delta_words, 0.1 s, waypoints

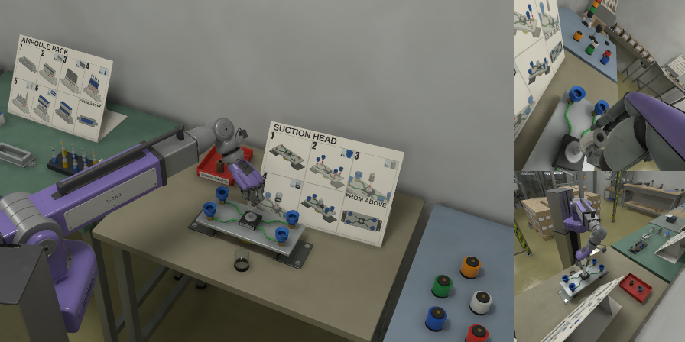R 24 1229 1349, 0 100 0, 77 0 -63, 18, tips 15 31 122, 24 64 123, 6 63 123, -8 29 64, -17 31 56. Camera 1392, 2 64 77, 100 -3 0

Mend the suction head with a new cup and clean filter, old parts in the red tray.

R left 1 down 13 away 2 tipaway 0 close 15t501512496i499494499m500492497r500500499l500500501
